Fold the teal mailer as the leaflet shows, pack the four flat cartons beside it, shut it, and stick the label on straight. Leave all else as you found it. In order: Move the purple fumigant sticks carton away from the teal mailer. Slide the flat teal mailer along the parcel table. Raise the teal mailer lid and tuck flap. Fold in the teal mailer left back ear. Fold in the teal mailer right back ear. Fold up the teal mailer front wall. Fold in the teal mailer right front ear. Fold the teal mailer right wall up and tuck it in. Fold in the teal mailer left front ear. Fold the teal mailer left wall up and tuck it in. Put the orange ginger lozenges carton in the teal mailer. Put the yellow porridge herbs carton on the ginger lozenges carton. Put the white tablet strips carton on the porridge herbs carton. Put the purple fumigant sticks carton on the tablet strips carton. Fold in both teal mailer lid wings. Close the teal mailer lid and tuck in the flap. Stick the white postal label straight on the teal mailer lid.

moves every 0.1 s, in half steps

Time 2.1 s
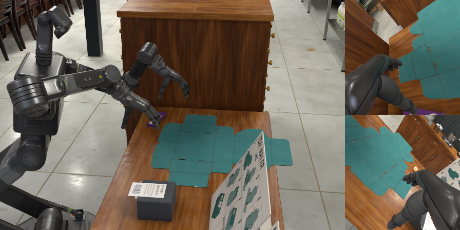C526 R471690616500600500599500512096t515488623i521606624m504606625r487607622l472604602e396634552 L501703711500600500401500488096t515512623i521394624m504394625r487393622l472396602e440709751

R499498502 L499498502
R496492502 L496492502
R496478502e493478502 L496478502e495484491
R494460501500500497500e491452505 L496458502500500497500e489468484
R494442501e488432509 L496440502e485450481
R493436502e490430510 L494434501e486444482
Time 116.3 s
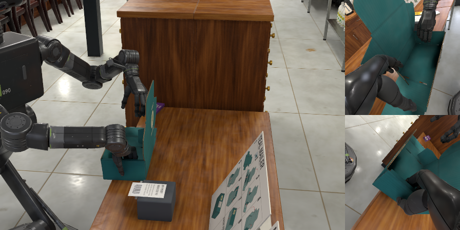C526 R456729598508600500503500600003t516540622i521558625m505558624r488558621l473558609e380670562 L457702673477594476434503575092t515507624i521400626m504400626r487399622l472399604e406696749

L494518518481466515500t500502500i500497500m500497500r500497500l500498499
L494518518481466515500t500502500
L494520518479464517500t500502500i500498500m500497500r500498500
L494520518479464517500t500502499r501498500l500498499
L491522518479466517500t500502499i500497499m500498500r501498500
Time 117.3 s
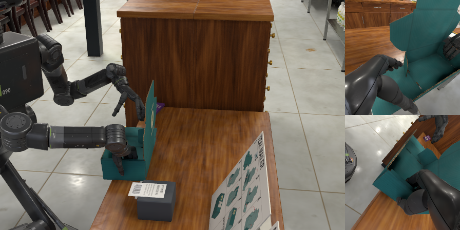C526 R456729598508600500503500600003t516540622i521558625m504558624r488558621l473558609e381670562 L453712679483573434404501527096t516512623i521396625m504394626r488393622l473399604e373713741

L502554474486470505500
L514550475488474503500
L534536479492482501500
L553520483t499498500i500501500m500502499r500502500l499498499e535518471
L552508482t499495502m500501500r500507500l499501501e548512481
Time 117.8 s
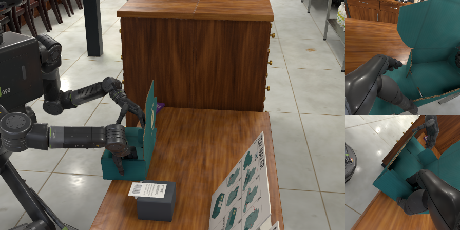C526 R456729598508600500503500600003t516540622i520558625m504558624r488558621l473558609e381670562 L458722674494567426400500509096t516513623i521397625m504394626r488393622l473399604e366718730

L533504480t499489503i499503501m500502500
L514502475t500484504i499504501m500503501
L510502475t500493502i500499500m500501500
L506502472t500496501i501500500m500501500r500502500l500501501
L505502471i500499500m500501500
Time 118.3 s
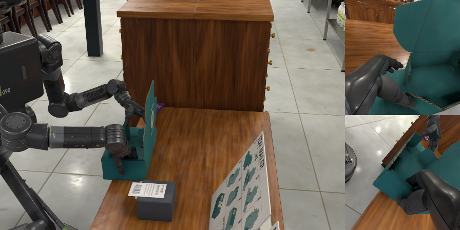C526 R456729598508600500503500600003t516540622i521558625m504558624r488558621l473558609e381670562 L463723669493567426400500509088t514502626i521401626m504397626r488400622l472400605e372720727

L501500470r500502500
L501500470
L501498470
L500500467
L500500467t502498500i500501500
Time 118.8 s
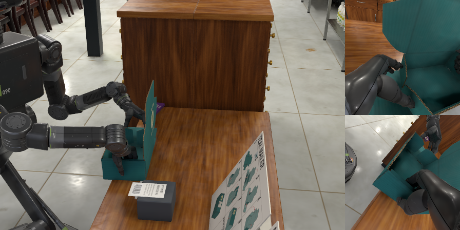C526 R456729598508600500503500600003t516540622i521558625m504558624r488558621l473558609e381670562 L462723663494567426400501509085t513501626i520402627m504398626r488402622l473403606e373721723

L499502466t502497501m500501500
L498500458t502497501i501501500
L496500444t502495501i501500500m500502500l500499500e508508476
L496500434t503494501i501499500e511508476
L496502434t503494501i501499500e515506481
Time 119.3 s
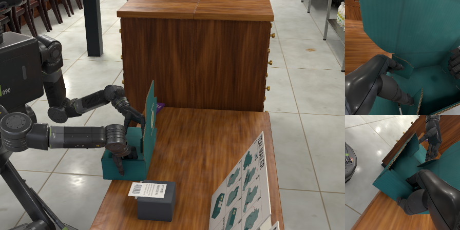C526 R456729598508600500503500600003t516540622i521558625m504558624r488558621l473558609e381670562 L461723653494567426400500509076t513494627i520408628m504399626r488402622l473402606e374723718

L498500448t502496500m500501500e511504486
L499500469t501496500i500501500m500501500r500501500
L501500486t501496500i500502500
Lt501495500i500503500m500502500r500498500l500498499
L502502494t501494500i500504500m500502500
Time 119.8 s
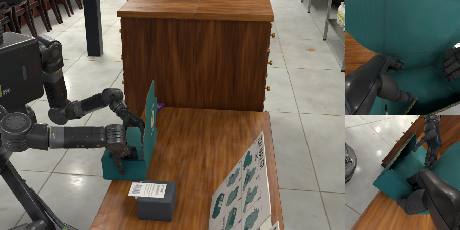C526 R456729598508600500503500600003t516540622i521558625m504558624r488558621l473558609e380670562 L461723646494567426400501509066t515487627i521409628m504402626r488402622l473402605e376724716

Lt501495499m500502500
L505500504t500501500i500500499m501500500
L505500516t500514499i500493499m500497500r500499500
L506500548t499524498i500488498m500494499r500498500l500499499
L508502577t500523497i500489498
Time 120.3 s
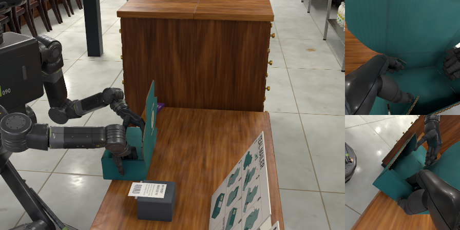C526 R456729598508600500503500600003t516540622i521558625m504558624r488558621l473558609e381670562 L461723649494567426400501509074t515493627i521405627m504403626r488399622l473400605e375723718

L507498599t500519496m500495499
L501494602t500514496i500495499m500497500r500498500l500500501
L490486601503498500500t500507498
L479478602507496498500t500499500i500499500r500499500e456468557
L467470601511496496500t500497501i500499500m500499500r500499500l500498499e442468551
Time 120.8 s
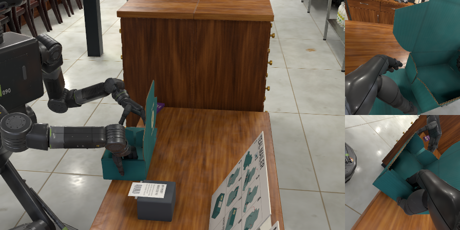C526 R456729598508600500503500600003t516540622i521558625m504558624r488558621l473558609e380670562 L460720673495568427400501508096t515513623i521397625m504397625r488397622l473400604e369716734

L457470598512496494500r500499500l499497499
L452482594511494493500m500499500r500498500
L447500591509492492500m500499500
L447528585505490491500
L446550579503490490500e387456496
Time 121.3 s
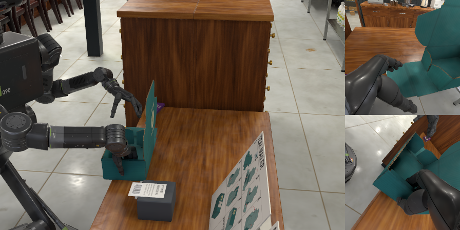C526 R456729598508600500503500600003t516540622i520558625m504558624r488558621l473558609e381670562 L448718696504574433400507503096t515510623i521397625m504396625r488395622l472398604e349708741

L448570576500488487500e391456487
L448578574500488487500e406464475
L462560552499490492500
L482530524
hold
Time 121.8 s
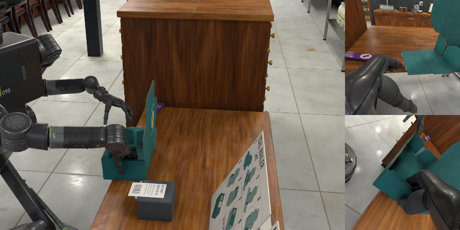C526 R456729598508600500503500600003t516540622i520558625m504559624r488558621l473558609e381670562 L439732710515573433401516495096t515510624i521397625m504396625r488395622l472398604e331702736

hold
hold
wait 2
L505500496
L506502495
hold
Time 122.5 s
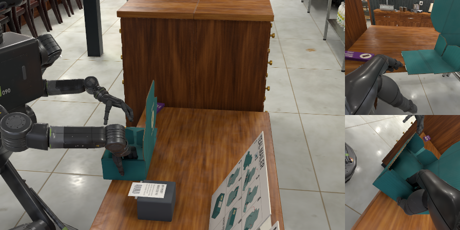C526 R456729598508600500503500600003t516540622i520558625m504558624r488558621l473558609e381670562 L439732710515573433401515495096t515510624i521397625m504396625r488395622l472398604e331702736

hold
hold
L504526495
L503550492500502500500e504504495
L502562484e504498505
L502552478e504490518
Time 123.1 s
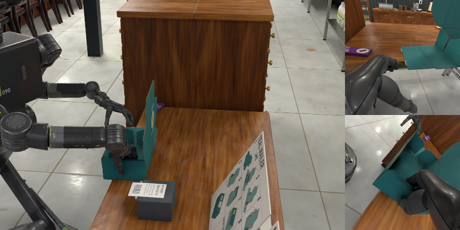C526 R456729598508600500503500600003t516540622i520559625m504559624r488558621l473558609e381670562 L439738709514573433401515495096t515510624i521397625m504396625r488395622l472398604e332703736

L498534463e501486521
L497510455e499480524
L498476458e497470533
L501450470e497472530
L503434480
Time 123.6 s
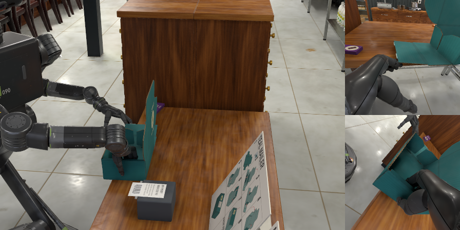C526 R456729598508600500503500600003t516540622i520558625m504558624r488558621l473558609e381670562 L439740701514573433401515495096t515510624i520397625m504396625r488395622l472398604e332698742

L505430481502502501500
L513432477504508505500i501498499e521500519
L521432473507516511500e549508528
L530436468509520515500i501497499
L534440466512524514500
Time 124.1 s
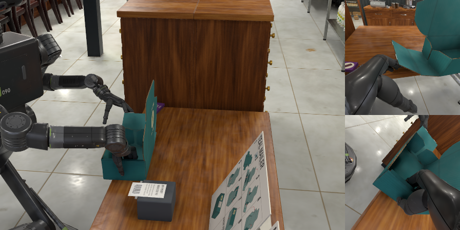C526 R456729598508600500503500600003t516540622i520558625m504558624r488558621l473558609e381670562 L441724696505576435401510504096t515510624i521399626m504396625r488395622l472398604e340698748

L538448464508526509500i501494498
L538454464505528504500
L537462463504528498500
L534466463505530494500i501496499
L531474461506534489500
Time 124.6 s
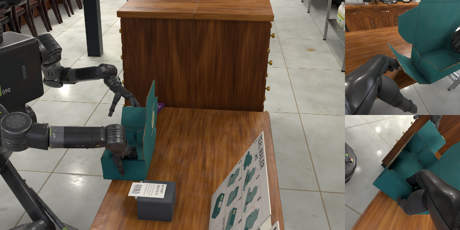C526 R456729598508600500503500600003t516540622i520559625m504558624r488558621l473558609e381670562 L448714688490579440404507526096t515510624i521396625m504396625r488395622l472398604e363696758

L528480458505536484500
L526484457505536481500
L525484458505532481500
L518490471504522488500i501499500
L509496485502510494500i501500500
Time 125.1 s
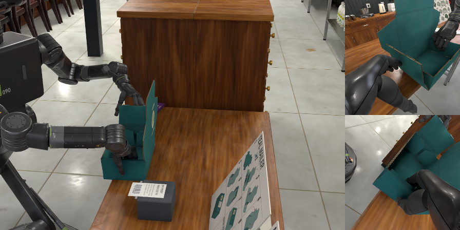C526 R456729598508600500503500600003t516540622i520559625m504558624r488558621l473558609e381670562 L454710680485583446415517550096t515510623i521394624m504396625r488395622l472398604e379694760

hold
Li501501500
hold
hold
hold
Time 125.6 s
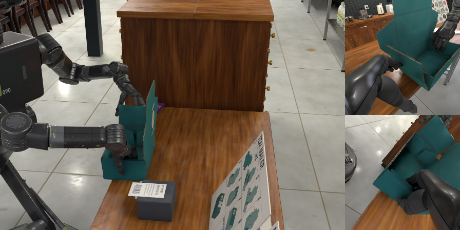C526 R456729598508600500503500600003t516540622i520559625m504558624r488558621l473558609e381670562 L454710680485583446416518551096t515510623i521399626m504396625r488395622l472398604e379694760

L505500491503512490500t500501500i501495498m500499500l500498499
L505500486503524480500i500494498r500499500
L508500481505534471500i500493498
L508498481505534471500t500501500i500493498m500499500l500499499
L510498480506534472500i501495498r500499500
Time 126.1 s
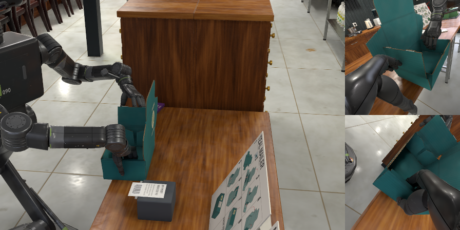C526 R456729598508600500503500600003t516540622i520559625m504558624r488558621l473558609e381670562 L455710677490587452432530567096t515512623i521393624m504395625r487394622l472397603e383694760

L510498480506534472500m500499500l500499499
L512498479504534472500
L508498476504536472500
L508500476501536476500
L506500472503538477500
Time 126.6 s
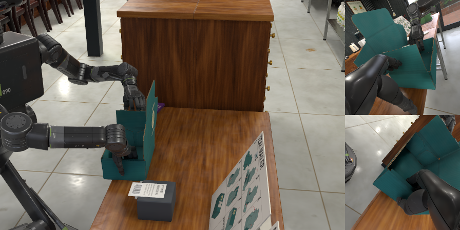C526 R456729598508600500503500600003t516540622i520559625m504558624r488558621l473558609e380670562 L457710673496590456459538583096t515512623i521394624m504394625r487393622l473399604e391694758

L509500472502538478500i501498499
L506500469502538478500i501498499r500501500
L507506462505538481500i501498499
L506512454511536483500t500498501i501499500m500502500r500503500l499498499
L506520446518534486500t500495501i500502500m501500500r500502500
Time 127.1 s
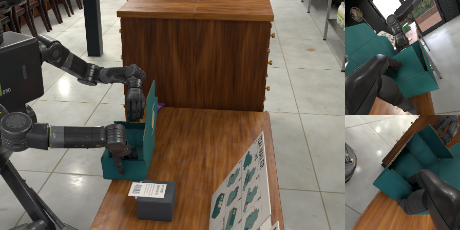C526 R456729598508600500503500600003t516540622i520559625m504558624r488558621l473558609e380670562 L458711665498592461495539592096t515511623i521396625m503397625r488395622l473399604e403693754

L503524447521528489500t500487503i499506502m501501500r500504500l499500500
L502522456523520493500t501475504i499514503m501506500
L502518471522510497500t501477503i500513502m500507500r500505500l500502501
L503518480521504499500t501473501i500516502m500509501
L502518484521502499500t501481499i500510500r500505500l500502501
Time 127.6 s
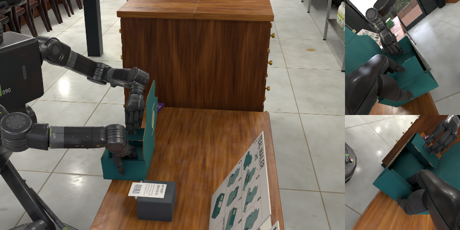C526 R456729598508600500503500600003t516540622i520559625m504558624r488558621l473558609e380670562 L459716658498597478508523597054t516480627i521416629m504405626r488401622l473402606e415690749

L502516484518502499500t501484498i500507499m500506500
L503516487517502498500t501485494i500516495m500517498r500506500l500504502
L503516487512502497500t499515496i501498495m500509499r500513500l500511503
L503512490t498520497i501495496m500507500r500514500l499511503
L503508490505500496500t498528497i501486496m500495500r500505500l500504501
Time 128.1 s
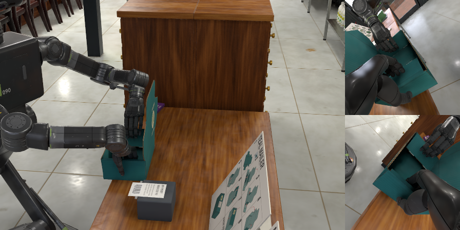C526 R456729598508600500503500600003t516540622i520559625m504558624r488558621l473558609e380670562 L459719656500599488510512599054t515487624i521418624m504418625r488416622l472414609e420689745

L503506492505500496500t499508499i500495498m500500501r500504500l500503500
L503506492505500496500t500504501i500496501m500495500r500496500l500496500
L503508492504500498500t500496501i500502502m500499500r500499500l500499500
L503508492504500498500t501498502i500506502m500501500r500503500l500504500
L503508492507500498500t501494501i500509501m500504500r500508500l500509500
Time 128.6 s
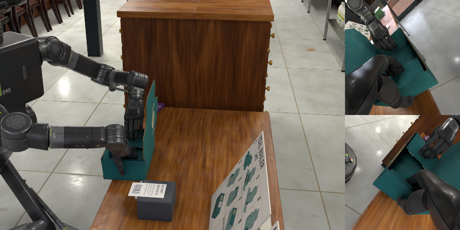C526 R456729598508600500503500600003t516540622i520559625m504558624r488558621l473558609e380670562 L459721655502600491510509599063t515493624i521415625m504414625r488415622l473413610e421690744

L505508494
L503508492505498496500t500495500i499506500m500504500r500505500l499504499
L504510495505498496500t500495500i499505500m500504500r500504500l500503500
L502510494505500496500i499506500m500504500r500504500l500504500
L504508495t500495500i500506500m500504500r500505500l500504500
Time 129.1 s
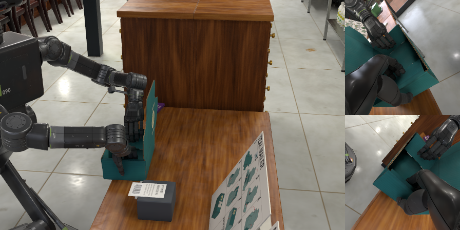C526 R456729598508600500503500600003t516540622i520559625m504558624r488558621l473558609e381670562 L460722654505600495510504599048t515485625i521423625m504421625r488425622l473423609e422690743

L502506497503500500500t500495499i500506500m500505500r500505500l500505500
L503506500t500495499i500506500m500505500r500505500l500505500
Lt500494499i500506500m500504500r500504500l500505500
L503504500i500506499m500504499r500504500
L503504500t500494499i499506499m500504499l500503500
